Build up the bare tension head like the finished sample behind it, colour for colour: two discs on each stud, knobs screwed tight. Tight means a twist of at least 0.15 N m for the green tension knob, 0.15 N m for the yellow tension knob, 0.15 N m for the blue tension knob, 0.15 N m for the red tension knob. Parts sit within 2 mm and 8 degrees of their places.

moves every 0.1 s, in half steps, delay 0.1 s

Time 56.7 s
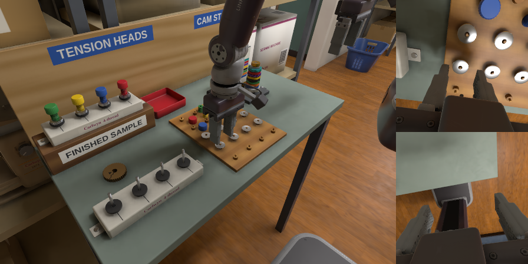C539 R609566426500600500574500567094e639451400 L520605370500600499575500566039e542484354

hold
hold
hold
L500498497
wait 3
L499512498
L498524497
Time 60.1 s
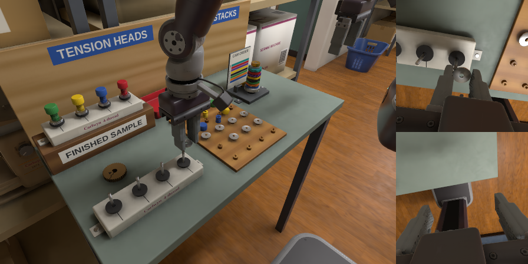C539 R609566426500600500574500567094e639451400 L497593350500600500575500566027e534478337

hold
hold
L503498500
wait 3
L502500499
L503504500
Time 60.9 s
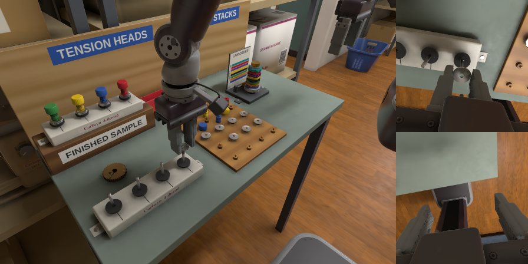C539 R609566426500600500574500567094e639451400 L496594349500600500575500566027e533479336

L503506500
L503508500
L502508499
L502508499
L502508499
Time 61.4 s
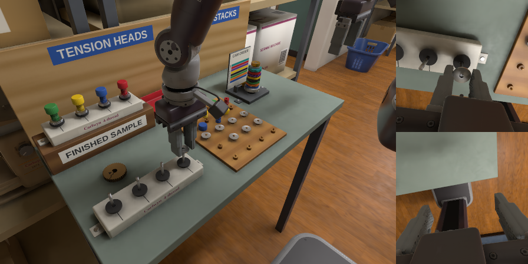C539 R609566426500600500574500567094e639451400 L496596349500600500575500566027e532481336

L502510499
L502508499
L503508500
L503508500
L503508500
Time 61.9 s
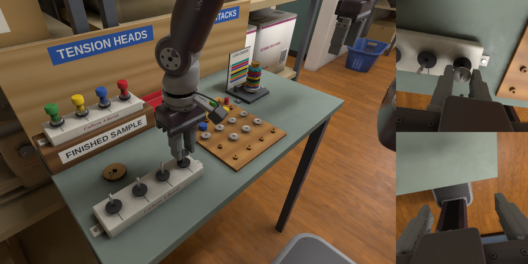C539 R609566426500600500574500567094e639451400 L496599349500600500575500566027e531483337

L502508499
L502510499
L502510499
L503508500
L504508499
